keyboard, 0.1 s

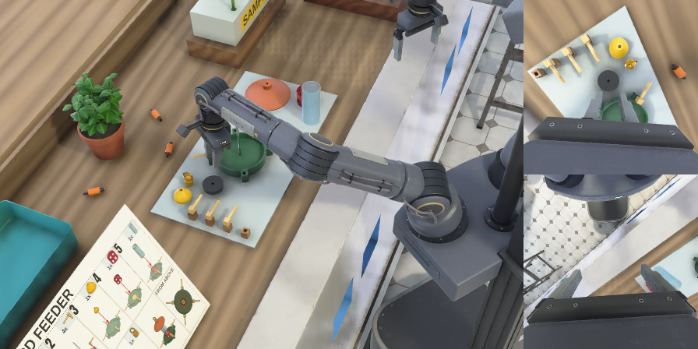R 333 1268 1481, 0 100 0, -87 0 -50, 110. L -216 1430 1261, -10 99 -6, -51 0 86, 30. Base. Camera 2536, -5 77 64, 100 6 0

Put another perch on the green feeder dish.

L> d4 s17 k1 q4 j1
